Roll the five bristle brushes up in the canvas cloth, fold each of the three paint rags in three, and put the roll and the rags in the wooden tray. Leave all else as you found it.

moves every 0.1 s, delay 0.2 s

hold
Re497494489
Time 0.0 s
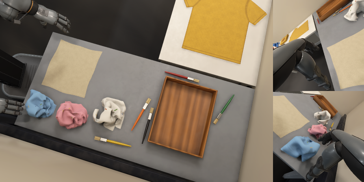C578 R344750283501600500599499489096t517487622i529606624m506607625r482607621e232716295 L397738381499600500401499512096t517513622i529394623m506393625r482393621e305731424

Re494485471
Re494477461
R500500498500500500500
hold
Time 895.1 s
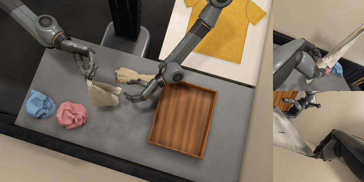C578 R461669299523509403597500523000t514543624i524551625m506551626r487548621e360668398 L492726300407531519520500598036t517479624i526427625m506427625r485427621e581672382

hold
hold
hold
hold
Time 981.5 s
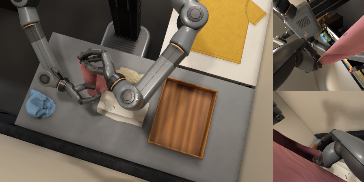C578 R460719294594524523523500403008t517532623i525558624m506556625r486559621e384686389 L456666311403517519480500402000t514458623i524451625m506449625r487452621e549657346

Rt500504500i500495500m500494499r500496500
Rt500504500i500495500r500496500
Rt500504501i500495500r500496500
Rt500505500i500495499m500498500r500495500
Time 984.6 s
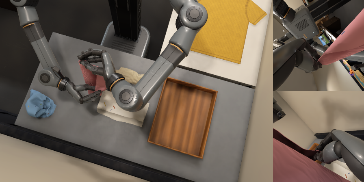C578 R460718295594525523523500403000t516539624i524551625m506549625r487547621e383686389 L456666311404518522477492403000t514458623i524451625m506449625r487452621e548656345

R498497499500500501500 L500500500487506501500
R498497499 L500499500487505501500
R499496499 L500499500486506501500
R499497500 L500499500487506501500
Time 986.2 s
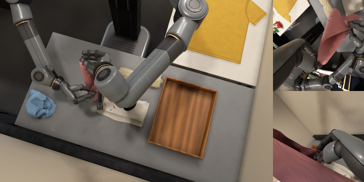C578 R456713293594528520521500402000t516539624i524551625m506549625r487547621e378682389 L457666310415535539449429452000t514457623i524451624m506449625r487452621e544644343

R496497500499501501500 L500499500488508501500
R495498501500502501500 L500499500488509500500
R494498501500502501500 L500499499489509500500
R494498500500502501500 L500499499489509500500
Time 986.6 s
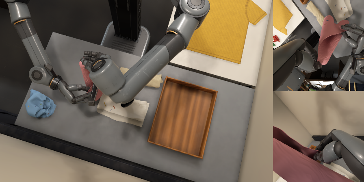C578 R454712293594530518519500402000t516539624i524551625m506549625r487547621e377681390 L457666310420541543445421472000t514458623i524451624m506449625r487452621e544641343

R495498500500502501500 L500499499489509500500
R495498500500501502500 L500499499489509500500
R495498501500501502500 L500498500489509500500
R495498501500502501500 L500498500489509500500
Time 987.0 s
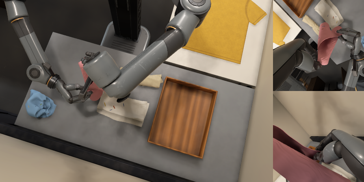C578 R452711293594531515516500401000t516539624i524551625m506548625r487547621e374680391 L457666310426549546443418494000t514458623i524451624m506449625r487452621e544639343

R494498501500502501500 L500499500488510499500
R494498500499502501500 L500499500488510499500
R494498501499501502500 L500499500489509499500
R493498502500502503500 L500499499490509499500
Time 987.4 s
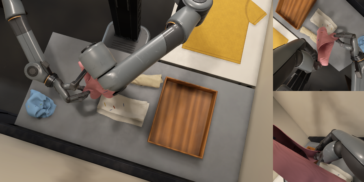C578 R449711293593533513514500401000t516539624i524551625m506548625r487547621e371679393 L457666310433557547443419516000t514458623i524451624m506449625r487452621e545636344

R493497502500503503500 L500498499490510499500
R493498503500502503500 L500498499489510499500
R492498502500502503500 L500499500489510498500
R492497502500502503500 L500499500490510498500
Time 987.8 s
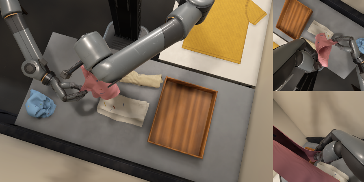C578 R446710293592537510511500401000t516539624i524551625m506548625r487547621e368677394 L458666309441566547446425537000t514458623i524451624m506449625r487452621e545634344

R493498503500502503500 L500499499490510498500
R493498502499502503500 L500499499490509498500e503492503
R496498501 L500499500494505499500
R498499501500501501500
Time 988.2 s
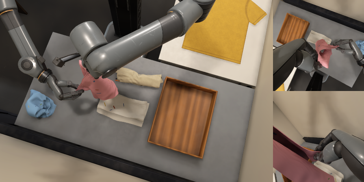C578 R443709294591541507508501400000t516539624i524551625m506548625r487547621e365674396 L458666309450574544451434557000t514458623i524451624m506449625r487452621e546632345

hold
L500500500500500500500
L500500500
hold
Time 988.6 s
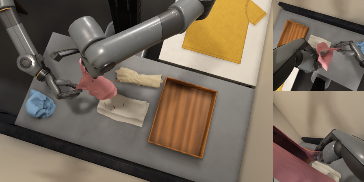C578 R441709295590543505506500400000t516539624i524551625m506548625r487547621e363673397 L458666309453577542453437562000t514458623i524451624m506449625r487452621e546631346

hold
hold
hold
R497499501500501501500 L500500500495504499500
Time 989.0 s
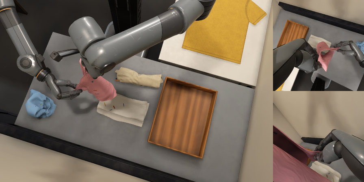C578 R441709295590543505506500400000t516539624i524551625m506548625r487547621e363673397 L458666309453577542453437562000t514458623i524451624m506449625r487452621e546631346

R494498502500502503500 L500499500491509498500
R492497503500502504500 L500498500489510498500
R491496504499503504500 L500498500489509498500
R491495504499503504500 L500499499489509497500
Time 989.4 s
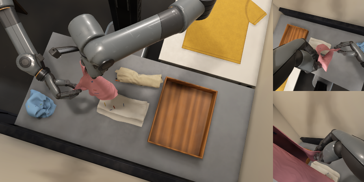C578 R440709295589545504504500400000t516539624i524551625m506548625r487547621e362672398 L458666308457581540457442569000t514458623i524451624m506449625r487452621e547630346

R491494504499503505500 L500500499490510496500
R490493505499503506500 L500500499490510496500
R489493506499503506500e489478506 L500500498490509496500
R490493506499504506500e490475505 L500500499489509496500
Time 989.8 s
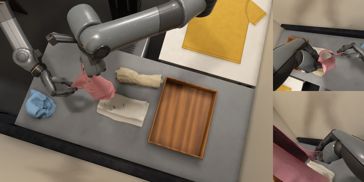C578 R436707296586551500500499400000t516539624i524551625m506548625r487547621e358667400 L458666308466588532466456583000t514458623i524451624m506449625r487452621e548628347

R490493505499504506500 L500500499489509496500
R491493505499503506500 L500500499490509495500
R491493505500503506500 L500500499490509495500
R490493505500503506500 L500500499490509496500
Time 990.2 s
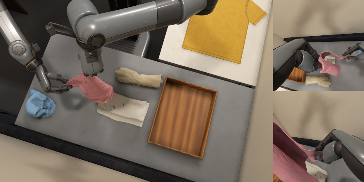C578 R432705298582557495495497400000t516539624i524551625m506548625r487547621e354658402 L459666307474594523474470592000t514458623i524451624m506449625r487452621e549627348

R489493506499503507500 L500500499490509496500
R490492507499503507500 L500501499489509495500
R490490507500503507500 L500501499489508495500
R490489507500503507500 L499501499490508494500
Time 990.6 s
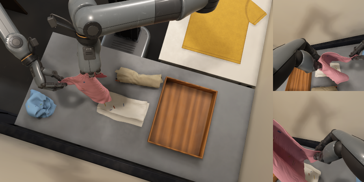C578 R427702301575566489490495401000t517539624i524551625m506548625r487547621e351648405 L459667306484598510488488599000t514458623i524451624m506449625r487452621e550626349

R491489507500503507500 L499502499490508494500
R491489507500503507500 L499502499489508494500
R490488507500503508500 L500502499489507494500
R490488508500503508500 L500502499489507494500
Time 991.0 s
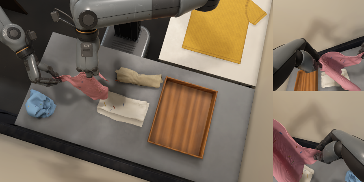C578 R422698303567573485486493401000t517539624i524551625m506548625r487547621e351635407 L459667305493600495500505600000t514458623i524451624m506449625r487452621e551625349

R490488508500503507500e505471509 L500502499489508494500
R491489507501502507500e505475509 L500502499489508494500
R490491508501503508500 L499502499490507494500
R490489507500503508500 L499503498492507495500
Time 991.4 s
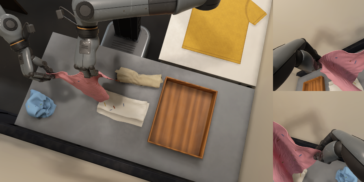C578 R417693306558580482482491402000t517539624i524551625m506548625r487547621e353621410 L459668303501598479513521597000t514458623i524451624m506449625r487452621e551624350

R490487507500503509500 L498504498494507498500
R490485508501504511500e515468509 L497506498499505503500
R490482508501504512500 L497507498505504506500
R490481508501504513500e517470511 L496507498508504509500
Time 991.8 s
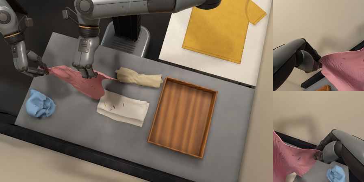C578 R412688310547586480479489403000t517539624i524551625m506548625r487547621e357609413 L458670302504594467525531592000t514458623i524451624m506449625r487452621e552624351

R489481508501504513500e513477512 L495508497509504510500
R488483509501505513500e509483512 L495509497510504510500
R488483508501504513500e507486511 L495508497509503510500
R491487506501503510500e506490508 L496506498507502508500
